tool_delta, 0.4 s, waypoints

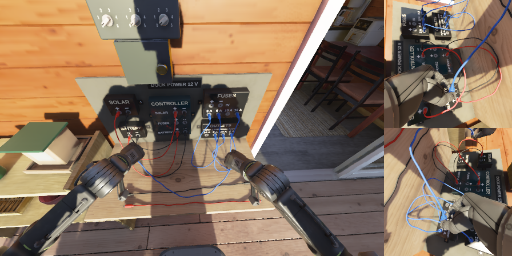R 168 491 300, 34 72 61, -88 0 48, 1, tips 13 31 104, 13 50 105, 6 38 52, -9 36 47, -18 35 43. L -226 457 298, -51 72 48, -69 -1 -72, 1, tips 14 -30 104, 14 -50 106, 6 -38 52, -9 -36 47, -19 -35 42. Base. Camera 654, 0 71 70, 100 0 0

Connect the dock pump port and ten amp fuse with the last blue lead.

R414527499460500459499t502521491i504480491m500499501r500500500l501499500 L590382416538501538499t502480491i503522490r500500500l500500500 B500500500
